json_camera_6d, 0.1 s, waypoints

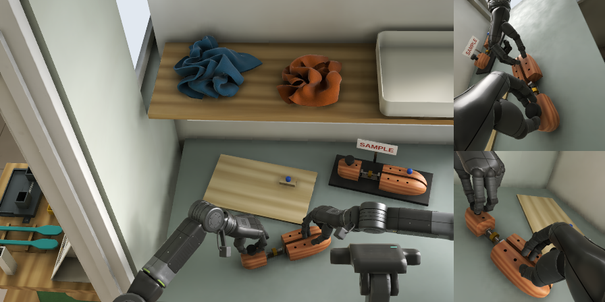R 237 243 1755, -31 70 64, -64 -66 40, 13, tips 15 33 124, 24 61 125, 6 61 125, -10 40 66, -21 39 60. L 68 270 1726, 8 63 77, -96 27 -12, 22, tips 15 -27 124, 24 -64 125, 6 -65 125, -10 -43 56, -22 -42 51. Base. Camera 1580, -8 -63 -77
{"right": {"position": [0.237, 0.243, 1.755], "rotation": [-0.705, 0.286, -0.649, -0.638, -0.656, 0.404], "gripper": 0.013, "thumb": [0.015, 0.033, 0.124], "index": [0.024, 0.061, 0.125], "middle": [0.006, 0.061, 0.125], "ring": [-0.010, 0.040, 0.066], "little": [-0.021, 0.039, 0.060]}, "left": {"position": [0.068, 0.270, 1.726], "rotation": [0.280, 0.725, -0.629, -0.956, 0.268, -0.116], "gripper": 0.022, "thumb": [0.015, -0.027, 0.124], "index": [0.024, -0.064, 0.125], "middle": [0.006, -0.065, 0.125], "ring": [-0.010, -0.043, 0.056], "little": [-0.022, -0.042, 0.051]}, "base": [0.000, 0.000, 0.000]}

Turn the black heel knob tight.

{"right": {"position": [0.237, 0.247, 1.759], "rotation": [-0.706, 0.290, -0.647, -0.638, -0.657, 0.402], "gripper": 0.019, "thumb": [0.012, 0.026, 0.125], "index": [0.024, 0.061, 0.125], "middle": [0.006, 0.061, 0.125], "ring": [-0.010, 0.040, 0.066], "little": [-0.021, 0.039, 0.060]}, "left": {"position": [0.068, 0.270, 1.726], "rotation": [0.794, 0.424, -0.436, -0.602, 0.646, -0.469], "gripper": 0.027, "thumb": [0.015, -0.025, 0.124], "index": [0.024, -0.066, 0.125], "middle": [0.006, -0.068, 0.126], "ring": [-0.010, -0.042, 0.056], "little": [-0.022, -0.042, 0.051]}, "base": [0.000, 0.000, 0.000]}
